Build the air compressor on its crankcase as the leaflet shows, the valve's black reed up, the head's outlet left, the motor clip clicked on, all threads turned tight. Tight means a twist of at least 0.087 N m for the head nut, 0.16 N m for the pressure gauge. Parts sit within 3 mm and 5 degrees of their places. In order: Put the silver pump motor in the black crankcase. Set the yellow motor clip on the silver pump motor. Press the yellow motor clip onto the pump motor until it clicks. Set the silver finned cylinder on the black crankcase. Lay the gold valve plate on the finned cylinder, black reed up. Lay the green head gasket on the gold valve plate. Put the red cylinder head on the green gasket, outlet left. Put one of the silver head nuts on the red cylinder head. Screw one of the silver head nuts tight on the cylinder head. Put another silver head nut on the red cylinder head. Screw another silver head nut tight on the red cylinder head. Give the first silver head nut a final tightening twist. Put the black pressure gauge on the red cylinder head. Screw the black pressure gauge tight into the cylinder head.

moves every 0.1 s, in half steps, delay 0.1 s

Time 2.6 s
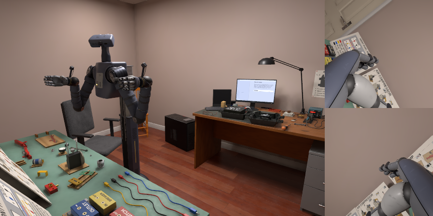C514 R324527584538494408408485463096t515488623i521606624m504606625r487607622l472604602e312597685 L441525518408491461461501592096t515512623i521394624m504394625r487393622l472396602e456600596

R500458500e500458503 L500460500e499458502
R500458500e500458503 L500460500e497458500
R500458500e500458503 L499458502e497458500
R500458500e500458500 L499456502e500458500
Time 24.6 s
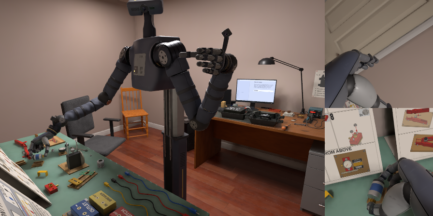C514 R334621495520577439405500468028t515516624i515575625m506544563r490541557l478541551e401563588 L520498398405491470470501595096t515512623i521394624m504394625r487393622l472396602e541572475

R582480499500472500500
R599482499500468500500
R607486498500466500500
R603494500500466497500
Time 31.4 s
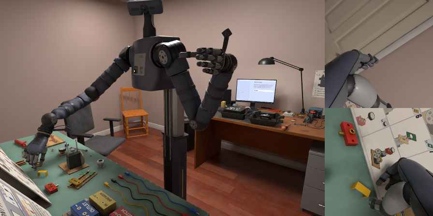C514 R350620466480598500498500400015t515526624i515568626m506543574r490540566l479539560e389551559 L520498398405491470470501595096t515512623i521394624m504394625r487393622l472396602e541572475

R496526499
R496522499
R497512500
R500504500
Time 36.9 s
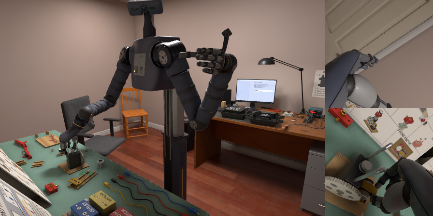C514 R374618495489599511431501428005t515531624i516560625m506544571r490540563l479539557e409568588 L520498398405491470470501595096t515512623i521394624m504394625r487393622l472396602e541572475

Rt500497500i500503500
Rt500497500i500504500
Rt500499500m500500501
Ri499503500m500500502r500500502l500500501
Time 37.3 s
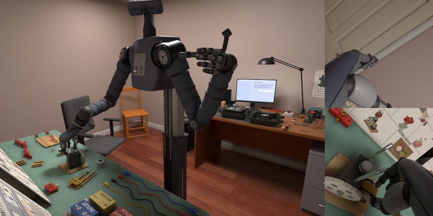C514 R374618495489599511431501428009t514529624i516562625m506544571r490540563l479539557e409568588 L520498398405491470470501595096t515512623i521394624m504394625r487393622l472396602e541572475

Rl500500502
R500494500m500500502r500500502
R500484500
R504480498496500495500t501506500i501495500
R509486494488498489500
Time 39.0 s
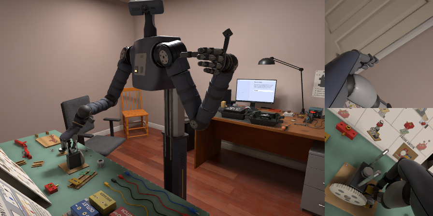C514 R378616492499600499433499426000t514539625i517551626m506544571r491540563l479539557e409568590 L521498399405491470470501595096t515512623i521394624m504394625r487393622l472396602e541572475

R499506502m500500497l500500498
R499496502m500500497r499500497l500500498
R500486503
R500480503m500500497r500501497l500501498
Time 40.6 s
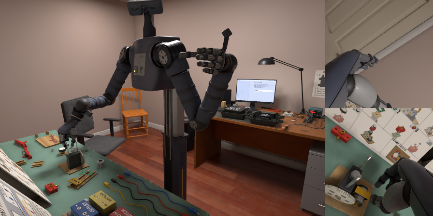C514 R375607495500600500433500426009t515530624i515565626m506545572r490540564l479540558e405565593 L520498398405491470470501595096t515512623i521394624m504394625r487393622l472396602e541572475

R491474509i500499499m500500501
R495486504
hold
Rt500501500
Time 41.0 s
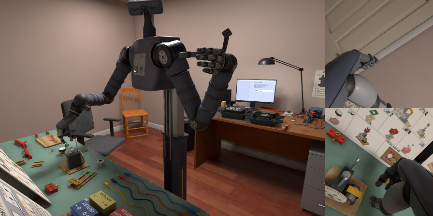C514 R373601497500600500433500426011t515528624i515565625m507544574r490540566l478539559e402563594 L520498398405491470470501595096t515512623i521394624m504394625r487393622l472396602e541572475

hold
R502500501
Rt500499500i500502501m500499501
Rt499490502i500513503m499500510
Rt499476502i501525502m498510532
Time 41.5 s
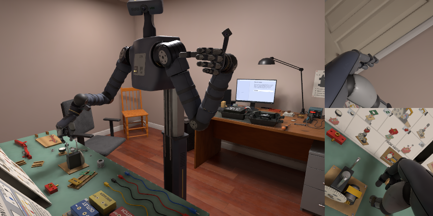C514 R373601497500600500433500426011t515529624i515566626m507544575r490540566l478539559e402563594 L520498398405491470470501595096t515512623i521394624m504394625r487393622l472396602e541572475

Rt500466500i504531499m498539546
Rt501469497i507526497m498559537
Ri507516497m502545516
Rm502526502
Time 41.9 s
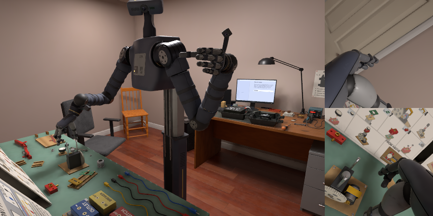C514 R373601497500600500433500426066t515501626i518596627m504567618r490540566l478539559e402563594 L520498398405491470470501595096t515512623i521394624m504394625r487393622l472396602e541572475

Rm502510499
hold
hold
R500490500498502499500t500505501i500497501m500498500
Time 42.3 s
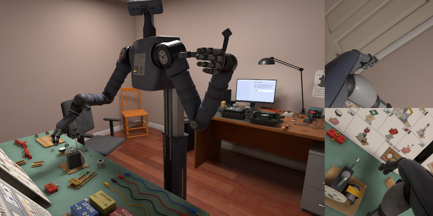C514 R373601497500600500433500426096t515488623i524606624m506606625r490540566l478539559e402563594 L520498398405491470470501595096t515512623i521394624m504394625r487393622l472396602e541572475

R502478501498504496500t500515501i500485501m500490500
R505460503496508495500t500516501i500484501m500488500
R509446504493510493500t499513500i500488500m500488500
R519430504490512490500t499512500i500488500m500488500
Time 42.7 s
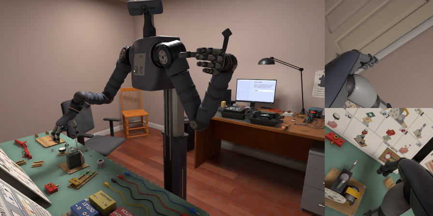C514 R373596497502600498431500428079t516501624i523592625m506597625r490540566l478539559e402563595 L520498398405491470470501595096t515512623i521394624m504394625r487393622l472396602e541572475

R529420504486518488500t500507500i500494500m500488500
R550418506482524484500t500506500i500495500m500494500e510508497
R572428509477528481500i500497500m500495500
R591462513472532480500t500503500i500498500m500499500
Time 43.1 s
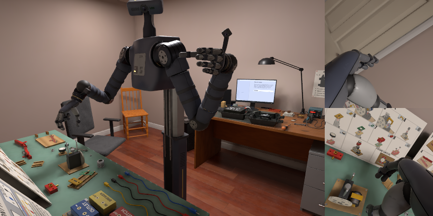C514 R381580498510599487422500438057t515512624i523583625m506584625r490540566l478539559e403563594 L520498398405491470470501595096t515512623i521394624m504394625r487393622l472396602e541572475

R603502514469534481500t501509500i500495500m500496500r500501498l501501498
R597544512470532484500t500502500i500498500m500498500r500501500l501500500
R581574511472530488500t500498500i500501500r500500501l500500501
R560594508477524491500i500502500e614506564
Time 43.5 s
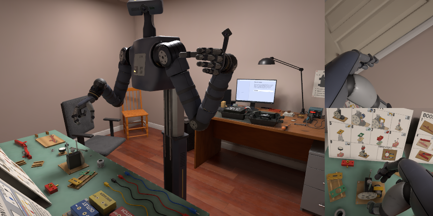C514 R401579499517591462409500458046t515518624i523578625m506580625r490541565l479539558e422571601 L520498398405491470470501595096t515512623i521394624m504394625r487393622l472396602e541572475

R545600505480520493500t500497500e593496552
R531594505485516494500e575492536
R522584503488512496500
R515572503490508497500
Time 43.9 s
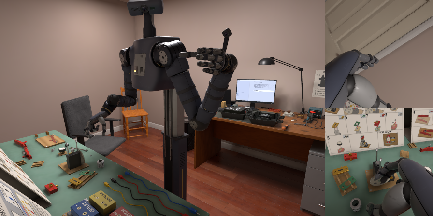C514 R411598500515583447404500473051t515514624i523580625m506580625r490540566l478539560e443571612 L520498398405491470470501595096t515512623i521394624m504394625r487393622l472396602e541572475

R512562504491508499500
R505546503494506498500
R502530501496504499500
R500514500
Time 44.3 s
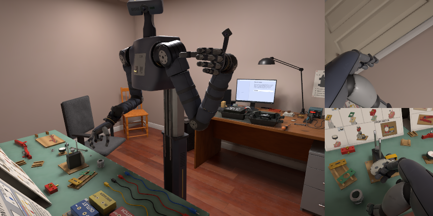C514 R414612501513579440402500479052t515514624i523580625m506580625r490540566l478539560e452570613 L520498398405491470470501595096t515512623i521394624m504394625r487393622l472396602e541572475

hold
R500500500
hold
R501500498
R501506491
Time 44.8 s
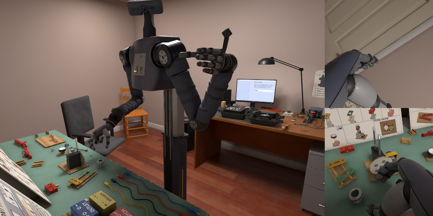C514 R414614501513579440402500480052t515514624i523580625m506580625r490540566l478539560e453570613 L520498398405491470470501595096t515512623i521394624m504394625r487393622l472396602e541572475

R504514481
R508524464
R511530454e509518453
R510532455e505516455
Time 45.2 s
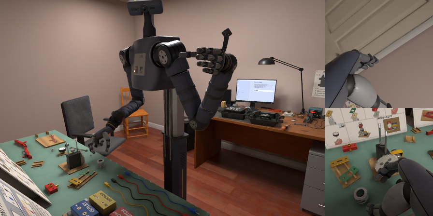C514 R415617495513579440402500479052t515514624i523580625m506580625r490540566l478539560e455572608 L520498398405491470470501595096t515512623i521394624m504394625r487393622l472396602e541572475

R508530464e493512465
R506526475500502500500e483508476
R503524482e487506481
R503522485e498506482
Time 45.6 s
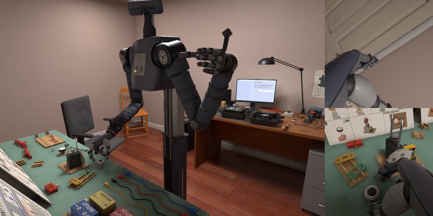C514 R417624488512579440402500480052t515514624i523580625m506580625r490540566l478539560e454575600 L520498398405491470470501595096t515512623i521394624m504394625r487393622l472396602e541572475

R504520488e503504485
R502512494e501502491
Re502500497
hold
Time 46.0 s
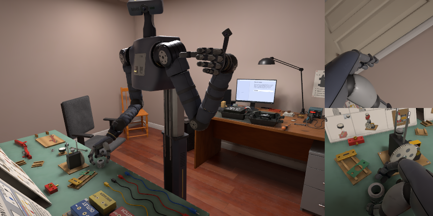C514 R417627486512579440402500480052t515514624i523580625m506580625r490540566l478539560e453576597 L520498398405491470470501595096t515512623i521394624m504394625r487393622l472396602e541572475

hold
R500500500
Rt500504500i500496500m500496500
Rt500505500i500495500m500495500
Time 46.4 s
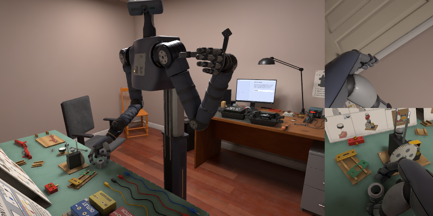C514 R417627486512579440402500480051t515514624i523580625m506580625r490540566l478539560e454576597 L520498398405491470470501595096t515512623i521394624m504394625r487393622l472396602e541572475

Rt500505500i500495500m500495500
Rt500504500i500495500m500495500
Rt500504500i500495500m500495500
Rt500504500i500495500m500495500
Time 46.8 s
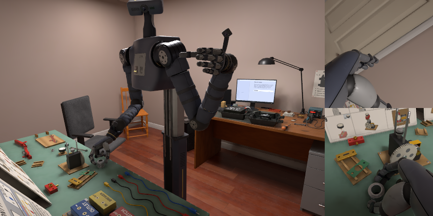C514 R417627486512579440402500480039t515519624i523573625m506573625r490540566l478539560e454576597 L520498398405491470470501595096t515512623i521394624m504394625r487393622l472396602e541572475

Rt500504500i500495500m500495500
Rt500504500i500495500m500495500
Rt500504500i500495500m500495500
Rt500499500i500495500m500500499
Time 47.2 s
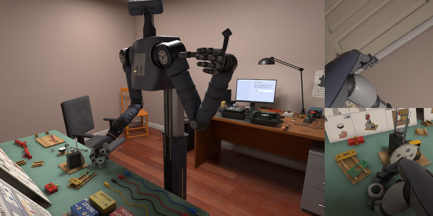C514 R417627486512579440402500480030t515523625i524567626m506568626r490540566l478539560e454576597 L520498398405491470470501595096t515512623i521394624m504394625r487393622l472396602e541572475

Rt500505499i500499499m500498499
Rt500511498i500497499m500496499r500500497l501500498
Rt501517496i499495498m500493498l501500497
Ri499494498r500500497
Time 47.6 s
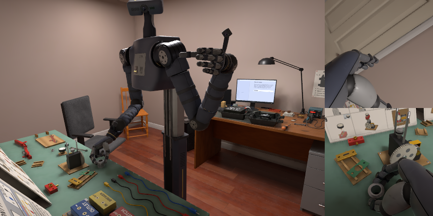C514 R417627486512579440402500480028t515524624i524566625m506568625r490540565l479539559e454576597 L520498398405491470470501595096t515512623i521394624m504394625r487393622l472396602e541572475

Ri499492498m500491497r500500497l501500497
Rr500500497
Rr500500497l500500498
Rr500500497l500500498
hold
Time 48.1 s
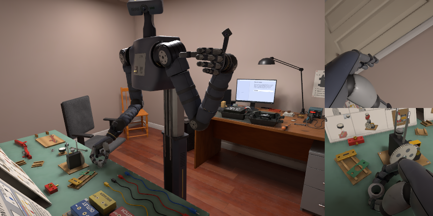C514 R417627486512579440402500480027t515524624i524566625m507567625r490540560l479539554e454576597 L520498398405491470470501595096t515512623i521394624m504394625r487393622l472396602e541572475

R500498500r500501497l500501498
R500488500
R500478500
R499468502r499501499l500501499
R497460500500502500500
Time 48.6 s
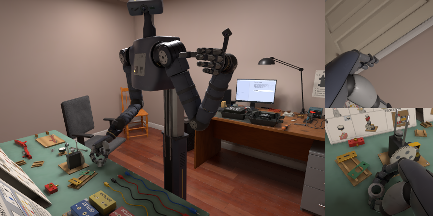C514 R417625486512579440402500480027t515524624i524566625m507567625r491541557l479540552e454576598 L520498398405491470470501595096t515512623i521394624m504394625r487393622l472396602e541572475

R496448499500506500500e478500507
R493434500500510500500r500502499l500501499e473502503
R483416500500514500500e491502491
R477402498500518500500e489504480
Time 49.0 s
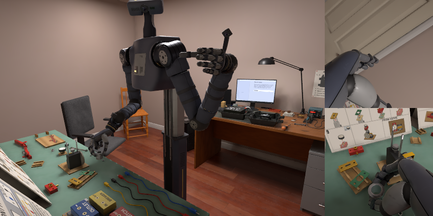C514 R416614486509579439401500485027t515524624i524566625m507567625r490542556l478541551e450576599 L520498398405491470470501595096t515512623i521394624m504394625r487393622l472396602e541572475

R467392498500524500500e465508466
R455392498500530500500e433508453
R438402498500536500500e412504438
R421422498500542500500e430500426
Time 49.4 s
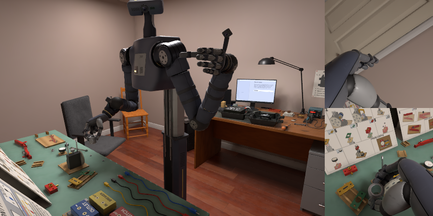C514 R410594486501579438400500499027t515524624i524566625m507567625r490543556l478542551e443577592 L520498398405491470470501595096t515512623i521394624m504394625r487393622l472396602e541572475

R415458496500546500500e470502425
R422494496500546500500e493500434
R442520496500540500500t502515497
R461532497500532500500
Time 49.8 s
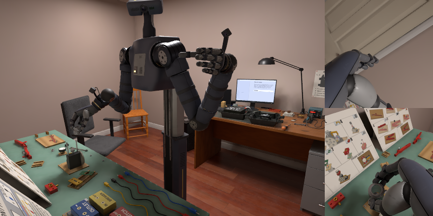C514 R391582485480579442406500534027t515524624i524566625m507567625r490543556l478542551e435577578 L520498398405491470470501595096t515512623i521394624m504394625r487393622l472396602e541572475

R476532500502522501500
R487524501502514501500
R494512501
hold
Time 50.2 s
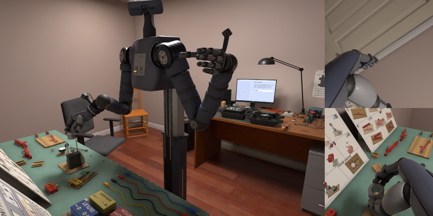C514 R385588485469579447413500550027t516524625i524566625m507567625r490543556l478542551e437577572 L520498398405491470470501595096t515512623i521394624m504394625r487393622l472396602e542572475

R500500500
hold
R500502500
R500508500501500498500
R500516500
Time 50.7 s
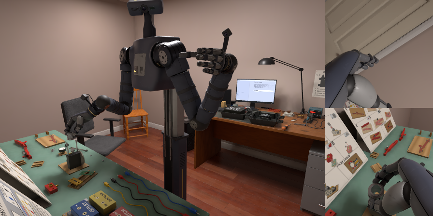C514 R384588485469579447414500551027t516524625i524566625m507567625r490543556l478542551e437577572 L520498398405491470470501595096t515512623i521394624m504394625r487393622l472396602e541572475

R500526500501500498500
R500532500e497500508
R502536501e484498513
R500536500e475496514
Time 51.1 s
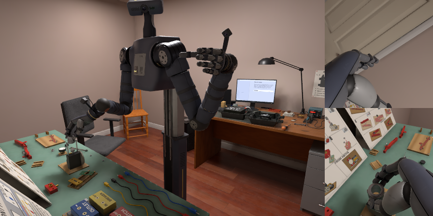C514 R384593485470580448414500551027t516524625i524566625m507567625r490543556l478542551e437577573 L520498398405491470470501595096t515512623i521394624m504394625r487393622l472396602e541572475

R499530502e483498510
R500522500e494500505
R500512500
hold
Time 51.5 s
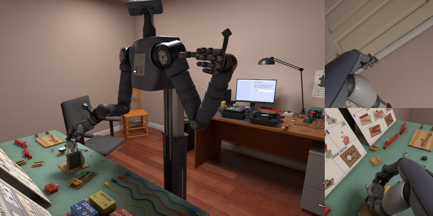C514 R384600485470580448414500551027t516524625i524566625m507567625r490543556l478542551e434577575 L520498398405491470470501595096t515512623i521394624m504394625r487393622l472396602e541572475

hold
hold
hold
R500504500
R502508501
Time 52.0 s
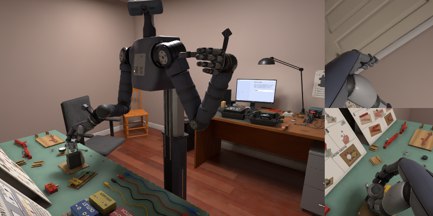C514 R384601485470580448414500551027t516524625i524566625m507567625r490543556l478542551e434577575 L520498398405491470470501595096t515512623i521394624m504394625r487393622l472396602e541572475

R502510501
R500508500502500501500
R500508500
R500510500
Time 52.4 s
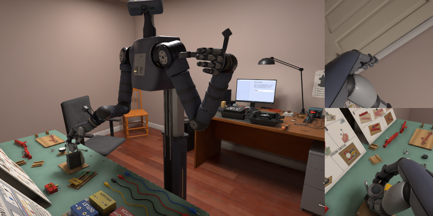C514 R385603485469580448414500551027t516524625i524566625m507567625r490543556l478542551e434577576 L520498398405491470470501595096t515512623i521394624m504394625r487393622l472396602e541572475

R500512500
R499510502
R500508503
R502510501
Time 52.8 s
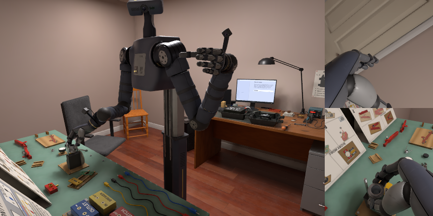C514 R384605485469580449414500551027t516524625i524566625m507567625r490543556l478542551e434577576 L520498398405491470470501595096t515512623i521394624m504394625r487393622l472396602e541572475

R500510500
R500510500
hold
Rt500515496i499494499
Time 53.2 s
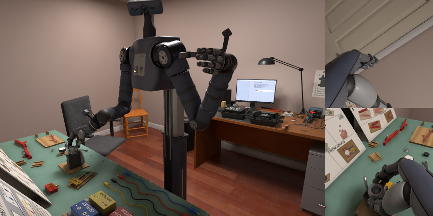C514 R384607485469580449414500551027t516524625i524566625m507567625r490543556l478542551e435577576 L520498398405491470470501595096t515512623i521394624m504394625r487393622l472396602e541572475

hold
hold
Lm500501500
Li498500500m500515500r500508501l500501501
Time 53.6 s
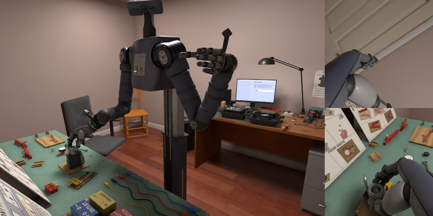C514 R385607485469580449414500551027t516524624i524566626m507567625r490543556l478542551e435577576 L520498398405491470470501595096t515512623i521394624m504394625r487393622l472396602e541572475

Li496500500m500547485r500538496l502520507
Li495500500m501554465r502562471l505552498
Lm502540454r503552451l507561471
Li498500500m502516466r503524452l505539452
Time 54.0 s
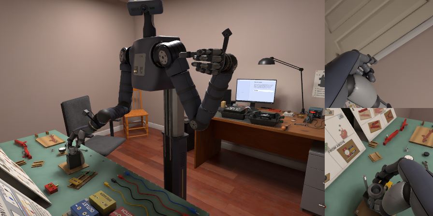C514 R385607485469580449414500551027t516524624i524566626m507567625r490543556l478542551e435577576 L520498398405491470470501595076t515512623i517395624m505448599r488448604l475437606e541572475

Lr501504474l502512465
Ll500500484
Lm500500498r500500498l500499495
Rt500508498i499497499m500496498 L496498502501504498500t500492501i500508501m500500499r500500499
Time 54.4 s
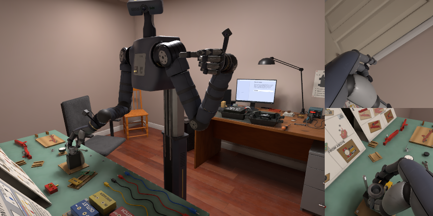C514 R385607485469580449414500551027t516524624i524566626m507567625r490543556l478542551e435577576 L520498398405491470470501595072t515512623i515395624m506456575r490460567l478462562e541572475

Rt501500500i500499500m500499500 L490498503501508496500t500488501i500511501
R500494500t500499500i500502500m500501500 L482496504503518490500t500492501i500508501
R500482500t500498500i500503500m500503500 L471494506502528484500t500495500i500504500
R500466500t500497500i500504500m500504500 L456494510502536477500t500495501i500506501r500500499l501500499
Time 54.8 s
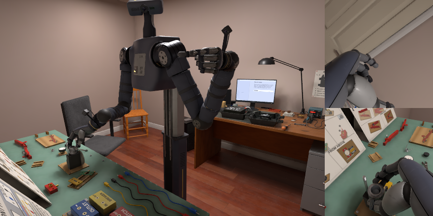C514 R384606485469580449414500551031t516522625i524567626m507568626r490543556l478542551e435577576 L517497399402497479479501598056t515502624i515405625m506456574r490460566l478461560e545570473

R500450500t500493500i500509500m500508500r500499502l500499501e491498496 L439500513502544472500t500498500i500501500r499500500
R500442503t499495500i500508500m500508500r500497504l501497503e489498495 L420510519500552468500r499500500
R501440506m500505500r500499505l500499504e492498494 L404522525495558465500r500500501
R507444517502498501500r500499503l500499503e495500507 L393534527491560464500
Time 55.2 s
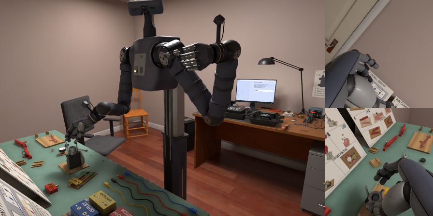C514 R385595485469580448414500551045t516517625i524576626m507577626r490541559l478540553e433577575 L502499404403518514515502599052t515499625i515407625m506456574r490460566l479461559e555562464

R515448538502494501500r500500502l500501504 L389544529489556467500
R505460552507480505500r500500502l501499504 L389552532486552471500
R476476554512458511500r500500502l501499504 L391556536484550474500
R451494556514442518500r500500502e418460626 L391562536482548477500
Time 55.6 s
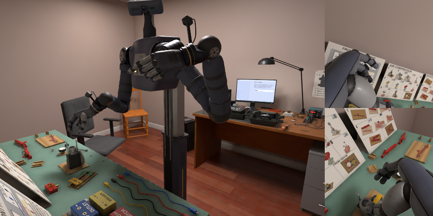C514 R386585493473581448409495541046t515516624i524577626m507577626r490541562l478539558e431577581 L480511411424542549554501584053t515499624i515407625m506456574r490460566l479461559e558555452

R436504563515436520500r500500502e405434648 L391566533481546479500
R430512568514434522500r500500502e409406656 L392570531478544482500
R427518571510432524500r500500502 L396574529479542485500
R428526574505432523500 L400578530478540487500
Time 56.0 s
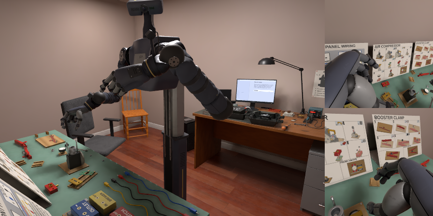C514 R375586505483584448402480500046t515516624i524577626m507577626r490541564l479539560e413564610 L460524418448558563578501563053t515499624i515407625m506456574r490460566l479461559e555548439

R428532574503432524500r500499501 L405580531476540488500e446474437
R431538569501436523500 L406582529475538490500e428490446
R440540560498442520500 L406586529476538493500e413506460
R451538549496450519500 L406588529476538495500e401522477
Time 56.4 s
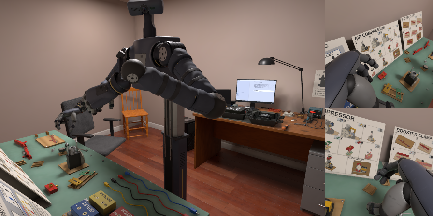C514 R359594521496583445422463449046t515516624i524577626m507577626r490540566l479539560e402539632 L438544426478574564595500532053t515499624i515407625m506456574r490460566l479461559e544542426

R463536538496458517500 L410590530475538497500e395532489
R476528527495468511500 L415594530474540499500
R484518518497478508500 L418596530474540501500
R493510510498488503500 L422598528473538503500
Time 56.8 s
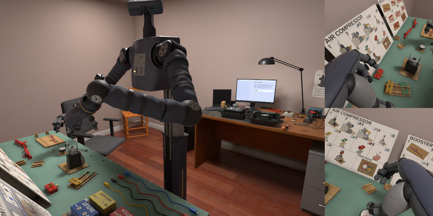C514 R352600529503581442444453431046t515516624i524577626m507577626r490540566l479539560e402538633 L421565432499584554600500502053t515499624i515407625m506456574r490460566l479461559e522548422

R498506503 L426600528475538504500
R500502500500498500500 L435596525477536505500
L445588522478534507500
L456580518480530508500
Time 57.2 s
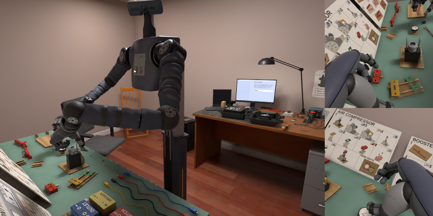C514 R351601529505581442448452429046t515516624i524577626m507577626r490540566l479539560e401539632 L407587437510592537597500474053t515499624i515407625m506456574r490460566l479461559e503553426

L462574515483528507500
L468570514485524507500
L472562512485522507500
L479550509488518506500
